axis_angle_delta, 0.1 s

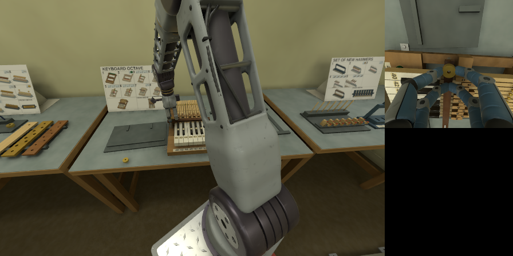R 818 -99 97, -4 -6 -100, 90 -43 -1, 19, tips 18 -17 146, 18 18 146, -18 4 145, -18 -5 145. Base. Head -35 43. Camera 289 142 542, 60 -42 -68, -58 -82 0

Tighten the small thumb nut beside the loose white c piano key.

position: -0.2 0.1 0.1; rotation: 0.00 0.00 -1.00 6.5; gripper: 0.4; thumb: 0.1 3.3 -2.0; index: 0.0 -4.6 -3.2; middle: 0.0 -4.2 -3.7; ring: 0.0 4.2 -3.5
